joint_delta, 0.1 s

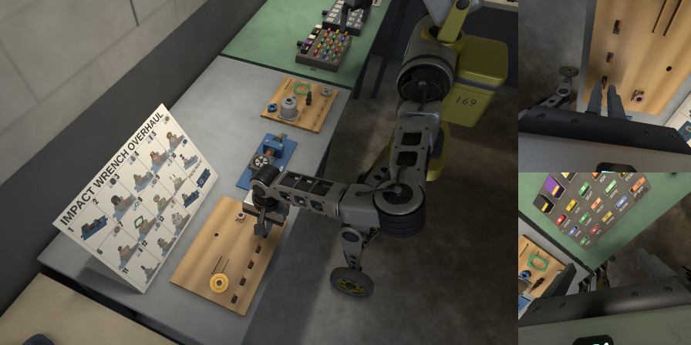R joints 108 93 -105 115 -89 93 -128, 329 -431 189, 0 0 -100, -50 -87 0, 110. L joints 79 96 -100 105 -95 70 -80, 309 492 73, 0 0 -100, 100 0 0, 11. Torso joints 479. Base. Camera 131 927 911, 25 -56 -79, -91 -41 0

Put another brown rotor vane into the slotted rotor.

L485490487490495472503500 B500500500
